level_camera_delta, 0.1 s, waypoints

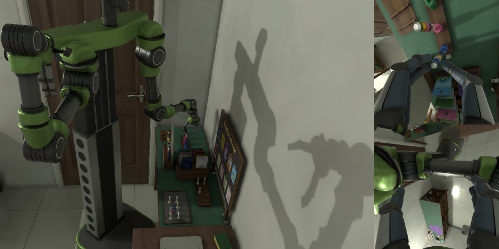R -393 462 908, 1 90 43, 8 42 -90, 126, tips 0 -75 146, 12 74 147, -12 74 147. L 129 1279 1775, -24 97 8, 92 25 -31, 19, tips 0 18 145, 12 -18 147, -12 -18 147. Base. Camera 2165, 5 56 82, 100 -9 0

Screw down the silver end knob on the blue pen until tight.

R500500500500500500500 L501500502501401499501t500500501i500500500m500501500 B500500500
